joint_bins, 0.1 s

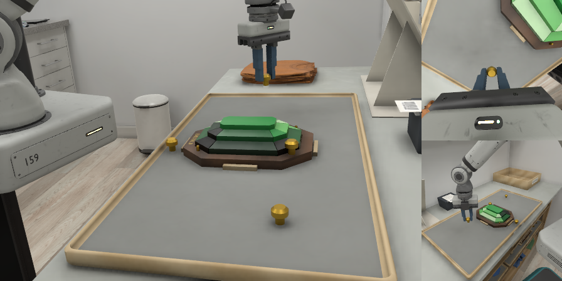R joints -50 34 99 0 46 78, 418 421 113, 0 1 -100, -48 -88 -1, 23. Torso joints 505. Camera 833 -497 340, -50 79 -35, 86 51 -7

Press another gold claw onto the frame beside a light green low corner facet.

133 119 144 128 120 123 1 128
